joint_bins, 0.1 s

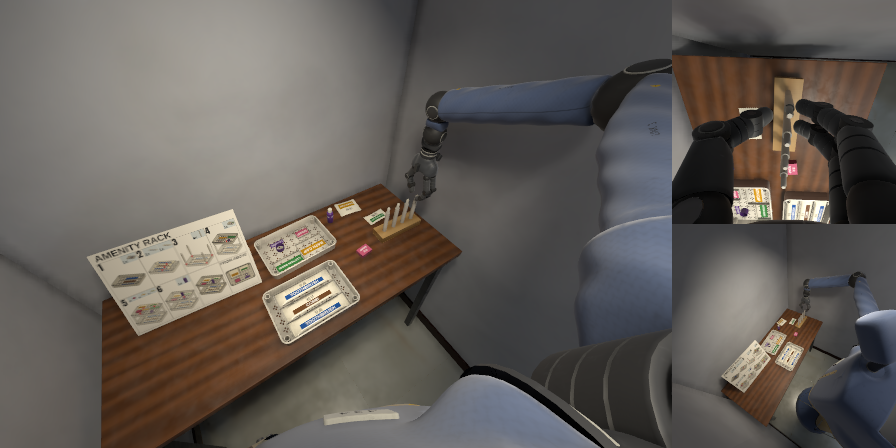R joints 99 53 -120 78 -67 9 -79, 839 -571 180, 2 0 -100, -97 -26 -2, 28, tips 0 -26 177, 15 24 178, -15 24 178. Torso joints 869. Base. Head -15 47. Camera 137 -30 865, 66 -18 -73, -27 -96 0

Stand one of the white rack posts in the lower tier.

125 128 128 127 130 127 128 36 128 126 127 128 130 127 128 130 128 128 128 128 128 128 128
